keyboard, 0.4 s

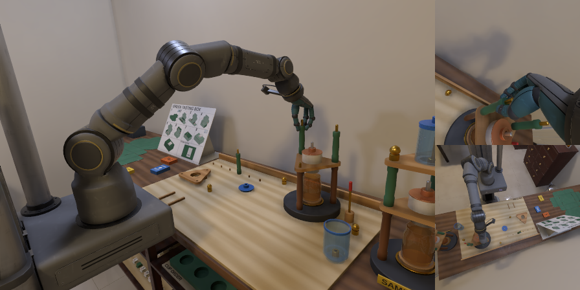R 258 224 850, -1 100 1, 89 1 46, 12, tips 13 24 104, 18 49 106, 4 49 105. Base. Camera 492, -2 30 95, 100 8 0

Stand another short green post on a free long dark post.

> f1 x12 thumb 2 1 0
